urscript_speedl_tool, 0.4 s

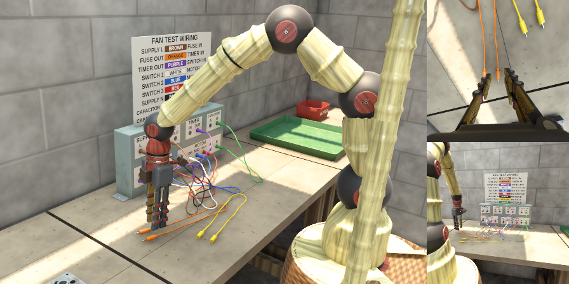R -143 614 1005, -5 100 -3, 63 1 -78, 34. Base. Camera 681, 1 35 94, 100 -4 0

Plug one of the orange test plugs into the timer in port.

speedl(in_tool([0.007, 0.004, 0.092, -0.01, 0.01, 0.03]), a=5)
rq_move(208)
set_base([0.000, 0.000, 0.000])
